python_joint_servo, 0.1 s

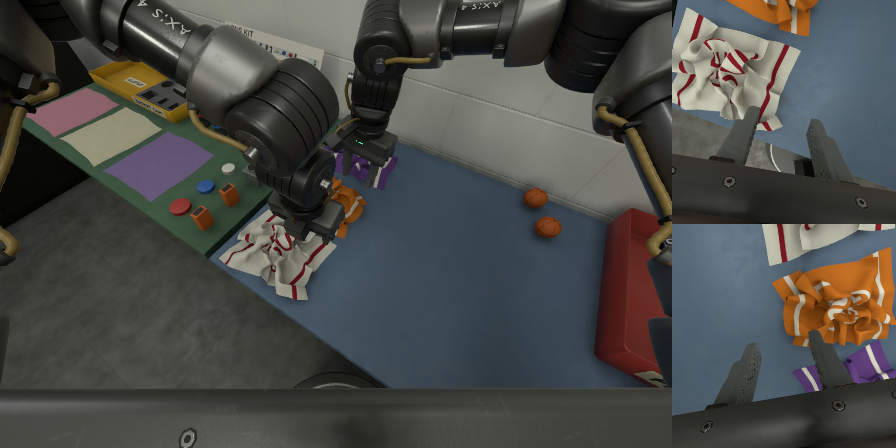R joints 107 6 -110 84 -69 19 23, 563 -49 998, 2 8 -100, 56 82 7, 49. L joints 116 2 -110 126 -65 -1 7, 413 44 998, 22 -2 -97, -42 -90 -8, 49. Torso joints 743. Base. Head 0 54. Camera 123 0 1429, 58 0 -81, 0 -100 0
right.servo_j([1.870, 0.111, -1.920, 1.465, -1.204, 0.329, 0.401])
right.gripper.move(0.049)
left.servo_j([2.033, 0.033, -1.922, 2.206, -1.143, -0.013, 0.116])
left.gripper.move(0.049)
torso.move(0.743)
base.move(0.000, 0.000, 0.000)
head.move(-0.001, 0.949)

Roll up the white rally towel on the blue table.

right.servo_j([1.820, 0.032, -1.928, 1.432, -1.205, 0.304, 0.443])
left.servo_j([1.966, 0.061, -1.964, 2.260, -1.138, -0.101, 0.183])
head.move(-0.002, 0.949)
